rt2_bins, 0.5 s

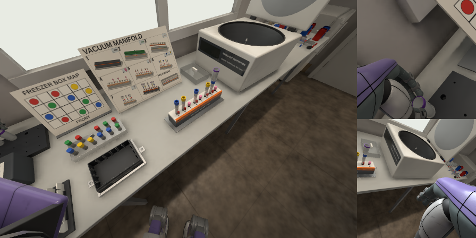R 358 -352 1114, 0 0 -100, 100 0 0, 96, tips 15 -12 123, 21 106 124, 4 106 125, -13 107 122. L 253 755 837, 0 0 -100, -87 -49 0, 19, tips 15 -31 124, 24 -65 125, 7 -65 126, -10 -40 63. Base. Head 12 54. Camera 174 15 1244, 57 12 -81, 21 -98 0

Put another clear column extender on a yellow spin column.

0 128 128 128 128 128 128 0 128 128 128 128 128 128 128 128 128 128 128 128 136 112 192 128 128 128 245 128 127 127 128 129 128 127 129 127 128 128 124 128 128 128 128 128
